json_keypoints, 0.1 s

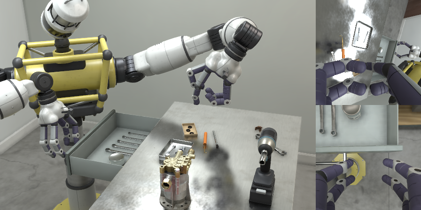R 369 -40 77, 12 19 -98, 84 -54 0, 92, tips 29 -59 235, 29 59 235, -29 58 234, -29 -58 234. L 613 542 355, -17 -53 -83, -26 -79 56, 0, tips 0 0 235, 29 -18 173, -29 -18 173, -29 18 173. Camera 2104 71 1045, -89 18 -41, 21 98 -3
{"right": {"points": [354.6, -62.1, 193.7, 321.6, -9.7, 76.6, 416.1, -70.0, 76.7], "thumb": [29.4, -59.0, 234.8], "index": [29.5, 58.7, 234.9], "middle": [-29.5, 57.9, 234.3], "ring": [-29.5, -58.3, 234.3]}, "left": {"points": [634.0, 605.8, 454.6, 610.9, 534.1, 360.6, 616.1, 549.9, 349.4], "thumb": [0.0, -0.3, 234.8], "index": [29.5, -17.7, 173.2], "middle": [-29.5, -17.8, 172.9], "ring": [-29.5, 17.7, 172.8]}}

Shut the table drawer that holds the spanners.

{"right": {"points": [364.3, -47.4, 191.8, 333.6, 8.6, 76.0, 427.6, -51.3, 75.7], "thumb": [29.4, -58.8, 234.8], "index": [29.5, 58.3, 234.8], "middle": [-29.5, 58.3, 234.3], "ring": [-29.5, -58.3, 234.4]}, "left": {"points": [634.0, 605.9, 454.5, 611.0, 534.2, 360.6, 616.1, 550.0, 349.4], "thumb": [0.0, 0.0, 234.9], "index": [29.5, -17.6, 173.3], "middle": [-29.5, -18.0, 172.8], "ring": [-29.5, 17.9, 172.7]}}
